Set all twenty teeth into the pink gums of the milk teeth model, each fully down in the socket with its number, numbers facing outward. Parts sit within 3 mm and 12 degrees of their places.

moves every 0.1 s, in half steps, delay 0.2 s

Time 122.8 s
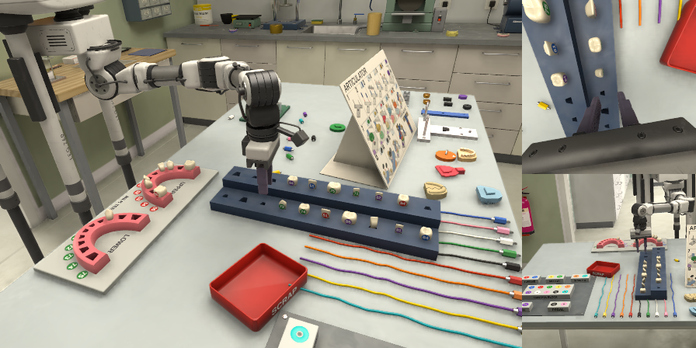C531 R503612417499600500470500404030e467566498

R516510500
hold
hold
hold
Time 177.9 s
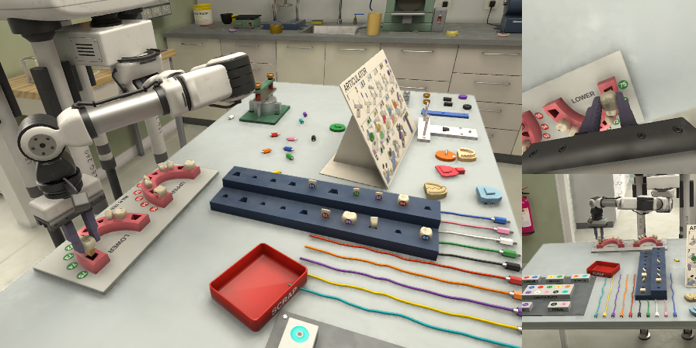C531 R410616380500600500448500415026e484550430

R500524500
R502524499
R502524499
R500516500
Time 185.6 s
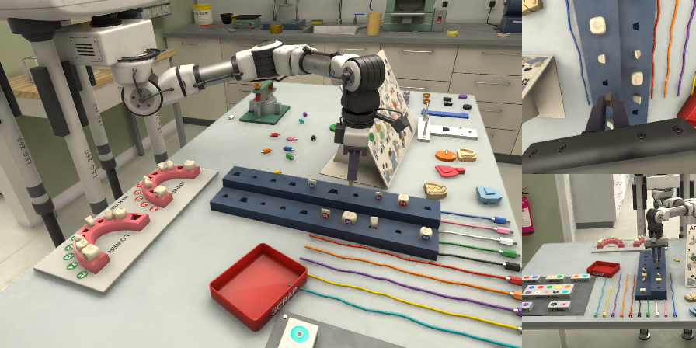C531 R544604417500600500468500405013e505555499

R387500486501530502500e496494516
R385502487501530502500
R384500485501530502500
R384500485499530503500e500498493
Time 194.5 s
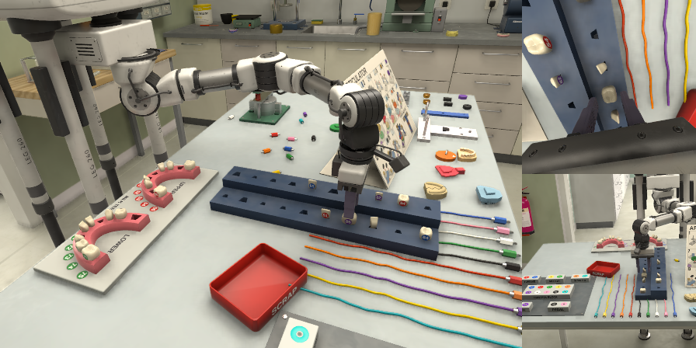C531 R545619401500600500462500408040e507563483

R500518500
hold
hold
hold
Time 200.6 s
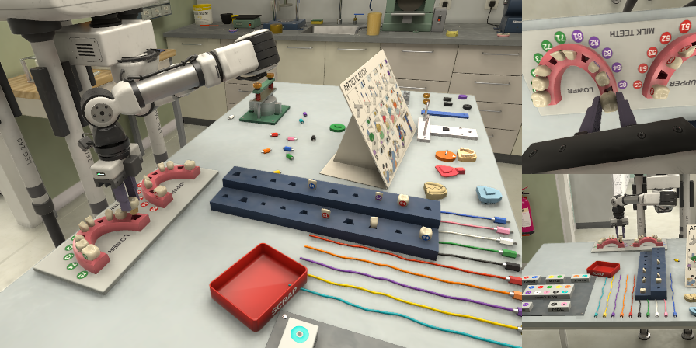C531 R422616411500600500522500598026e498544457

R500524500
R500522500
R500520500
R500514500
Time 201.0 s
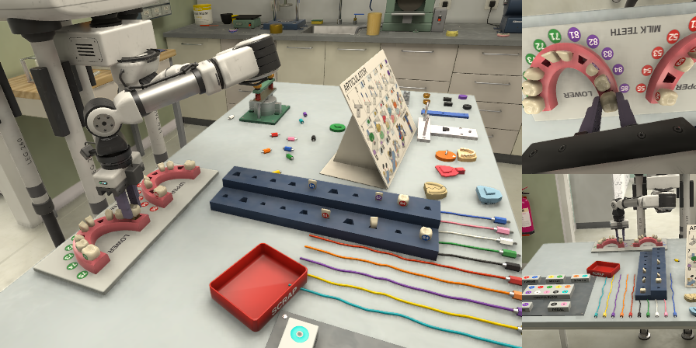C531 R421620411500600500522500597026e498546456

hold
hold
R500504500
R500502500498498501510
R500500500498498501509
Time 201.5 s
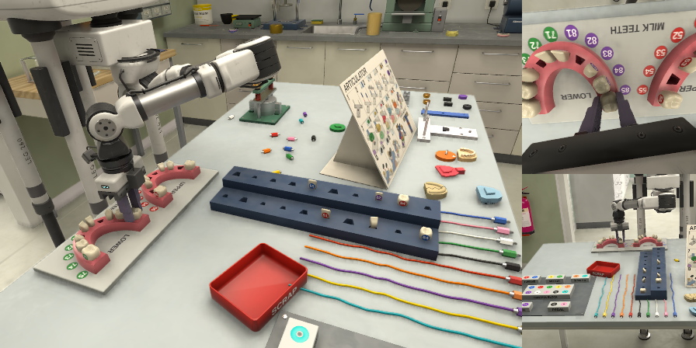C531 R422622411500600500522500597026e498547455

R499500498500500500500
hold
hold
hold
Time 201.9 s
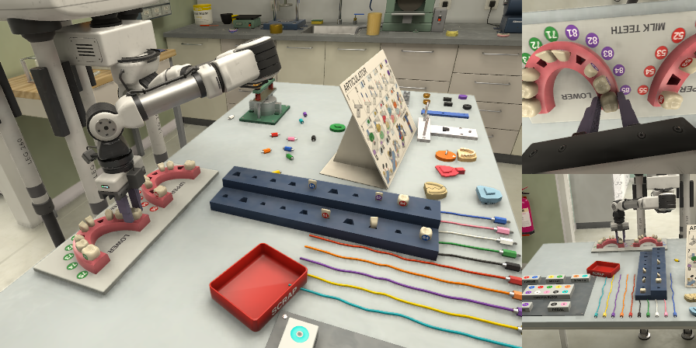C531 R421622411500600500522500598036e498547455

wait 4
R501486502
R501468502500500500492
R512446500
R528436500500502500500
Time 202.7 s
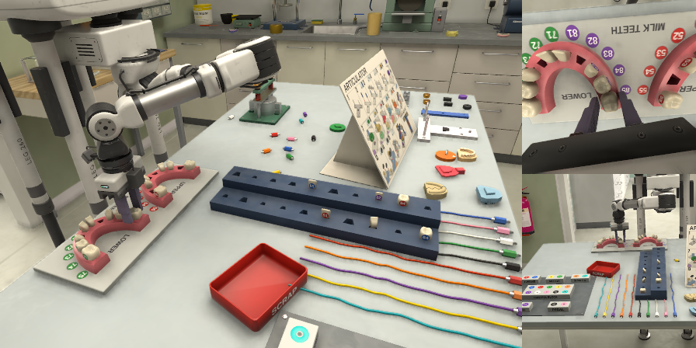C531 R422620411500600500522500598028e498546456

R562446503
R593466503500504500500
R609484503e524518600
R613494503502504499500
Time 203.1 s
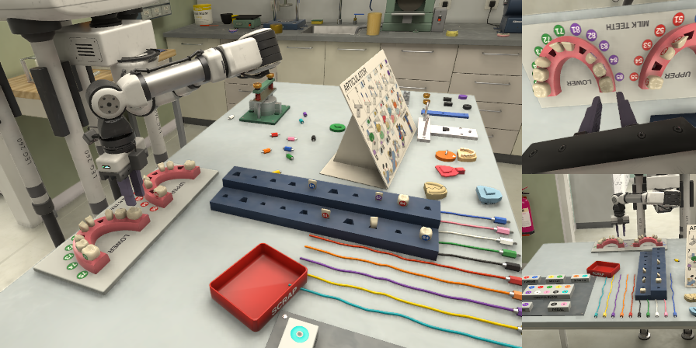C531 R430609411500600500523500597027e502545470

R613500503502504499500
R614502504
R614502504500504500500
R611500504e501518560
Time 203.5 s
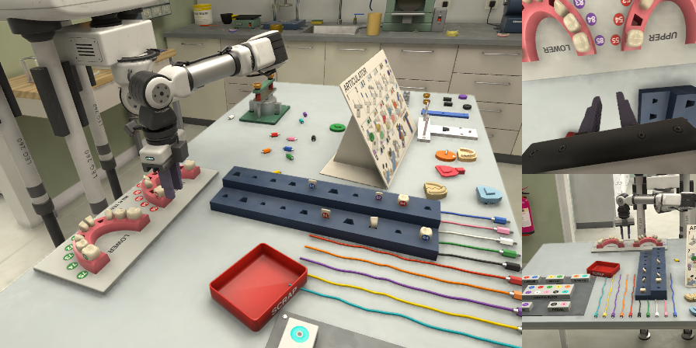C531 R453607411500600500526500597027e505551488

R611500504502504499500e498510548
R613500503
R612500501500504500500
R610502502500504500500
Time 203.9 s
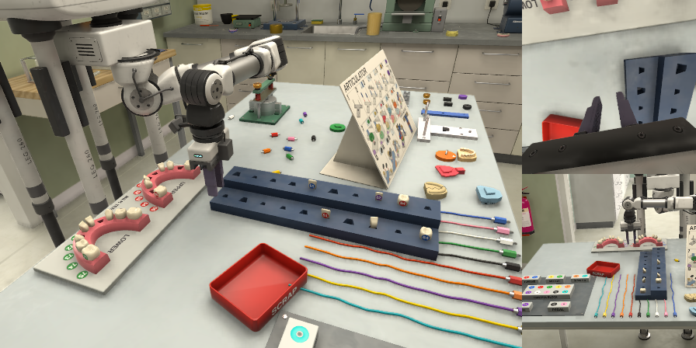C531 R477607412500600500528500596027e505555498

R611500504e499508517
R613500503502504499500e500504507
R612500501e501506502
R610502502500504500500e502510496
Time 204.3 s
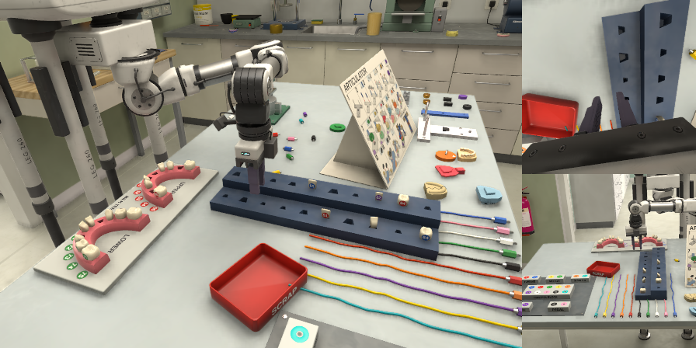C531 R500607412499600500530500595027e505557502

R610500502e503506489
R612500501499504498500e503504482
R611500499e504502475
R612500501499504498500e506504466
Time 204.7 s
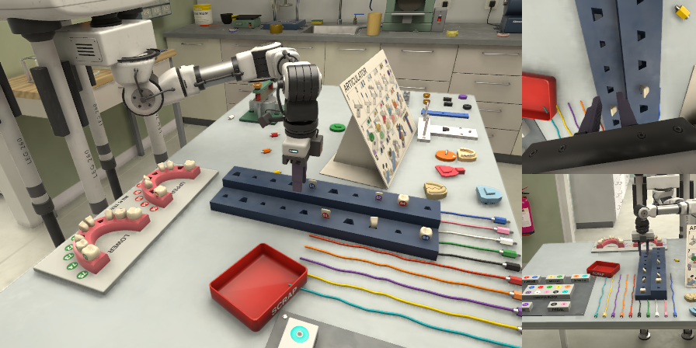C531 R524607413499600500533500594027e505559500

R610500502e506504459
R608502501500504500500e506504448
R597506498e503506447
R582510498501504497500e501506451
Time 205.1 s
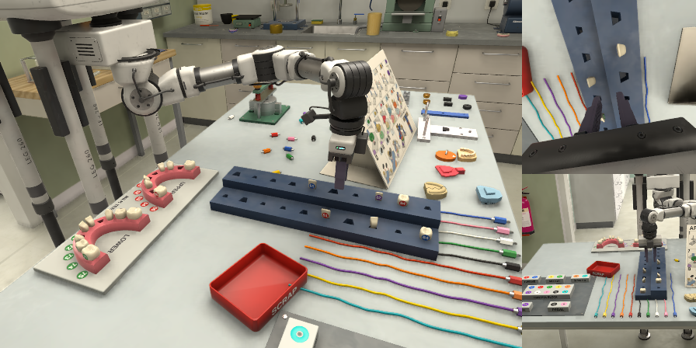C531 R547608413499600500535501594027e506560491

R559514498501504497500
R540514497499504498500
hold
R505504497
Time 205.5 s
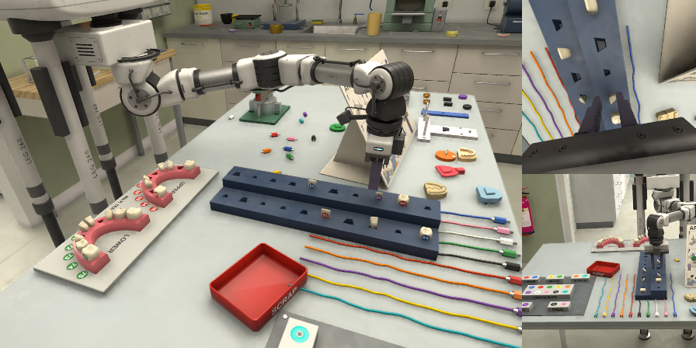C531 R562610413499600500538500593027e507562483

hold
hold
R500508500
R501518502500502500500
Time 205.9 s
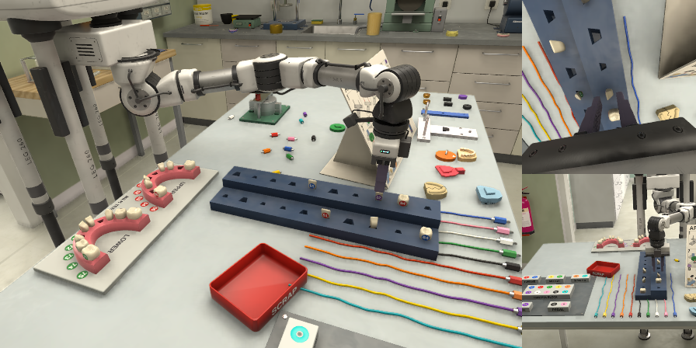C531 R564611413500600500539500592027e507562482

R501528502
R500532500
R499528498
R500518500
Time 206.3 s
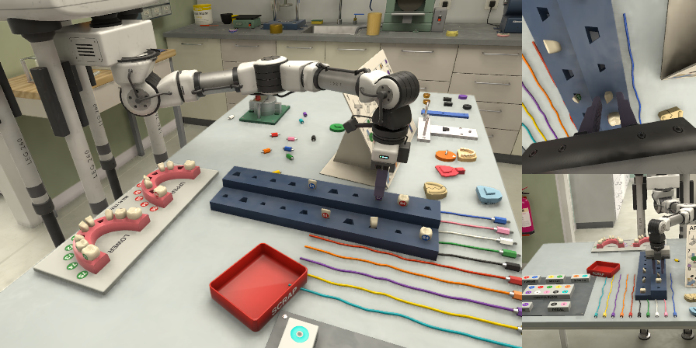C531 R564616413500600500539500592027e507565483

R500508500
hold
hold
R500500500500500500473
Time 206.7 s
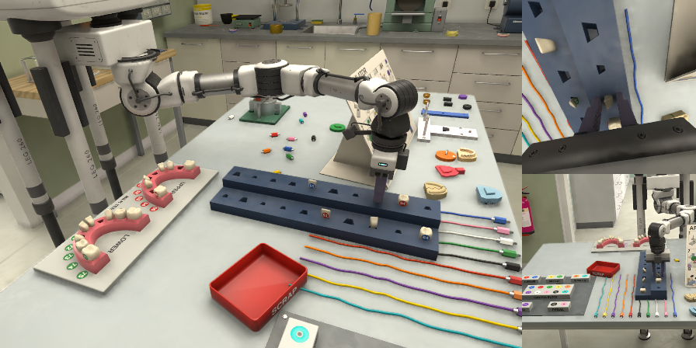C531 R564618413500600500539500592027e507566483

hold
hold
hold
hold
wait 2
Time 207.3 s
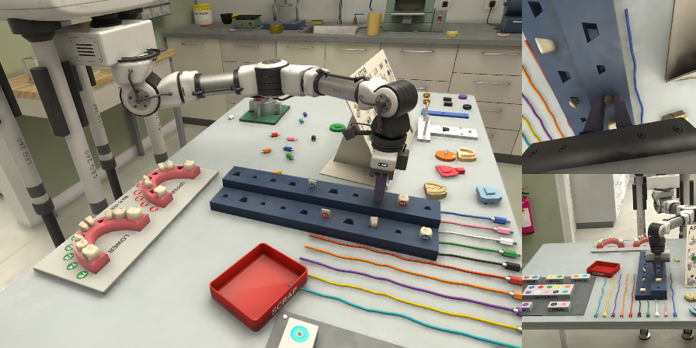C531 R564618413500600500539500592013e507566483

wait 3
R500484500
R497466499500502500500
R490444499500510500500e497466502
R477434500500518500500e496458509
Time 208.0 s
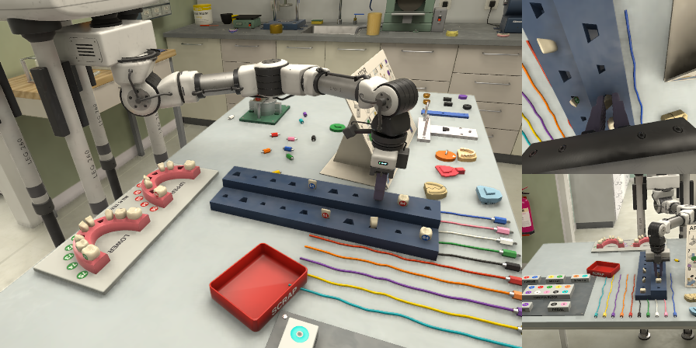C531 R564615413500600500540500592013e507565483

R446440499500528500500
R415458497500534500500
R397478496500538500500
R391492497501538502500e497496546
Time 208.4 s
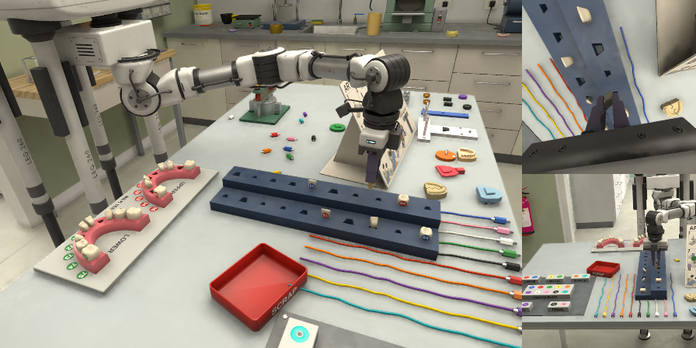C531 R554603413501600500556500583013e506558489

R389500496501538502500e496496540
R389500496501538502500e496498533
R388500495499538503500e496500525
R388500495499538503500
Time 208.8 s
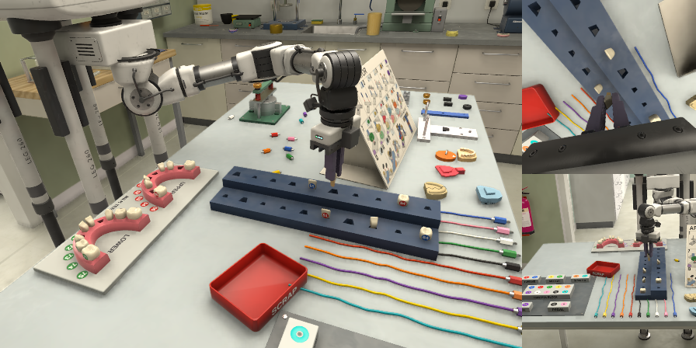C531 R531602412501600500576499565013e505557498

R388502495501538502500
R388502495501538502500
R388502495501538502500e501500497
R388500495499538503500e500496493
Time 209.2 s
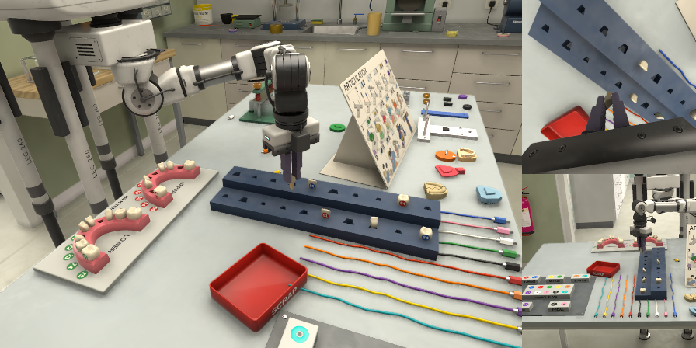C531 R508602411501600500591499542013e505558500

R388500495499538503500e501496483
R389500496500538500500e504500479
R389500496500538500500e504498467
R388500495501538502500e505500457
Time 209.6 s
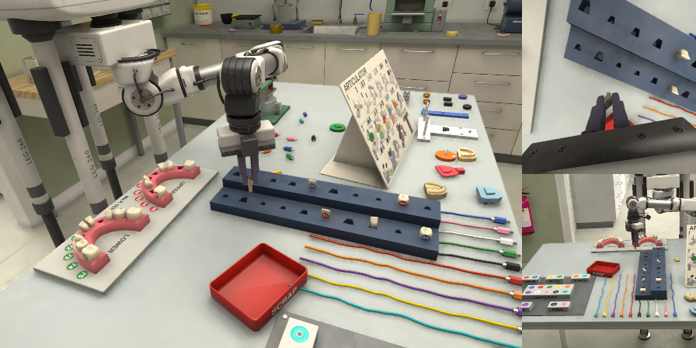C531 R485602411501600500599499516013e505557497

R389500494501538502500e504494451
R389500494499538503500
R388500495498538501500
R388500495500538500500
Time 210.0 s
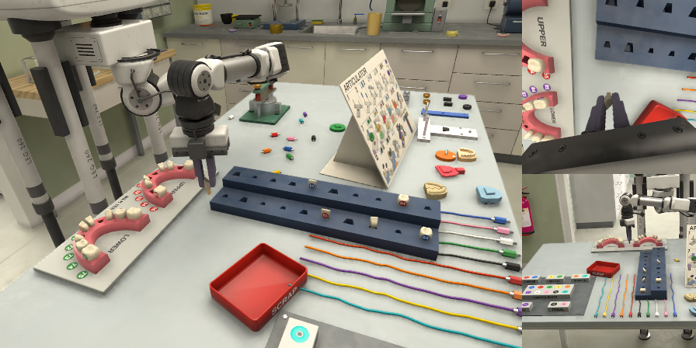C531 R461602410500600500599500489013e506556487

R388500495500538500500e489482416
R389500494501538502500
R389500496501538502500
R389500496501538502500
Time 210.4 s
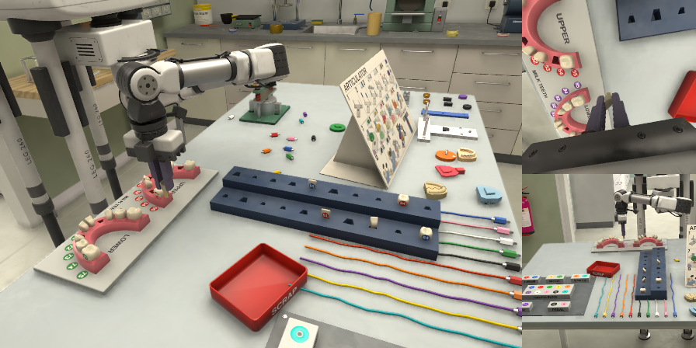C531 R438602409501600500593499462013e504553470

R390506495500538500500
R392512494498538501500e455488397
R405522496499538503500e452498407
R422528498501538502500e459506422
